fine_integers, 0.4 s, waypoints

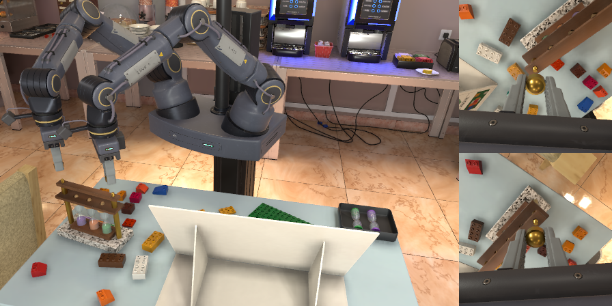R 596 -160 222, 0 0 -100, -58 -81 0, 23. L 576 2 223, 0 0 -100, -58 -81 0, 24. Base. Camera 1158 632 742, -78 -39 -48, -46 89 3
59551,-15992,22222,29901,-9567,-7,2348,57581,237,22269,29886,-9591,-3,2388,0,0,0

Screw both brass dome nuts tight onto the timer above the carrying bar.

59411,-15982,19480,29891,-9586,-18,10,57496,319,19506,29955,-9606,43,0,2,-8,1
